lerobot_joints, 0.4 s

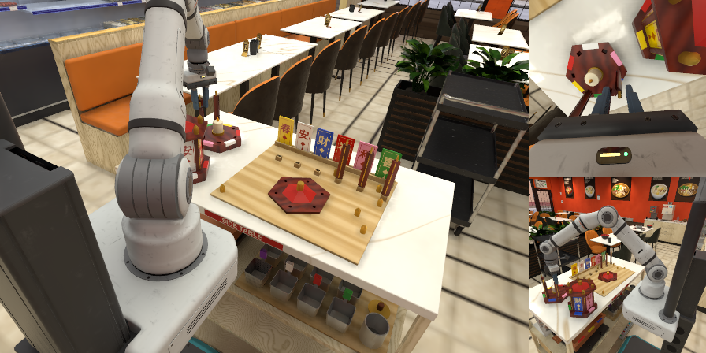R joints -31 39 84 0 56 142, 586 316 1065, 1 0 -100, -93 36 0, 28. Torso joints 606. Base. Camera -255 -366 1528, 73 36 -58, 48 -88 6
{"j1.pos": -31.0, "j2.pos": 39.5, "j3.pos": 84.1, "j4.pos": -0.2, "j5.pos": 56.2, "j6.pos": 142.5, "grip.pos": 26, "t1.pos": 606.4, "forward.pos": 0.0, "left.pos": 0.0, "turn_left.pos": 0.0}

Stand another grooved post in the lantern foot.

{"j1.pos": -26.1, "j2.pos": 32.5, "j3.pos": 94.4, "j4.pos": -0.2, "j5.pos": 52.8, "j6.pos": 135.5, "grip.pos": 31, "t1.pos": 606.4, "forward.pos": -0.1, "left.pos": 0.0, "turn_left.pos": 0.0}
